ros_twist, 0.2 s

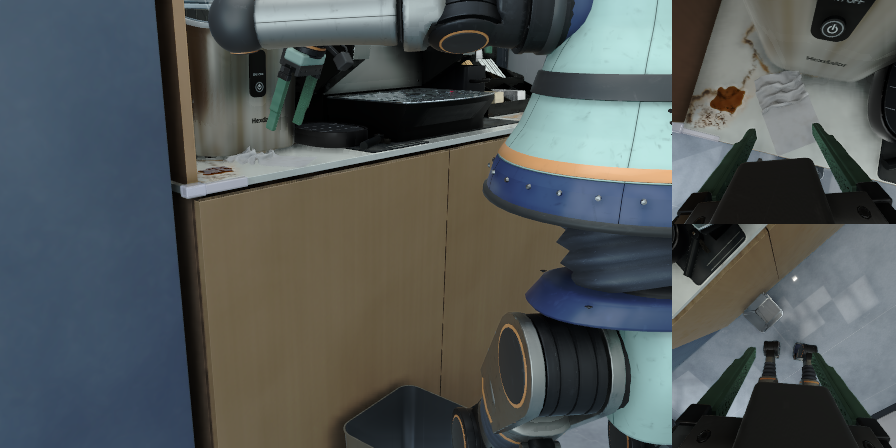R 405 69 1063, 0 0 -100, 0 -100 0, 80. L 401 494 932, 18 33 -93, 88 -48 -1, 80. Camera -793 387 1079, 96 1 -28, 1 -100 -1

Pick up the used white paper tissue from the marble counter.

right_twist: {linear: {x: 0.000, y: 0.000, z: 0.000}, angular: {x: 0.00, y: 0.00, z: 0.00}}
right_gripper: {position: 0.080}
left_twist: {linear: {x: 0.041, y: -0.015, z: -0.003}, angular: {x: 0.13, y: -0.11, z: 0.06}}
left_gripper: {position: 0.080}
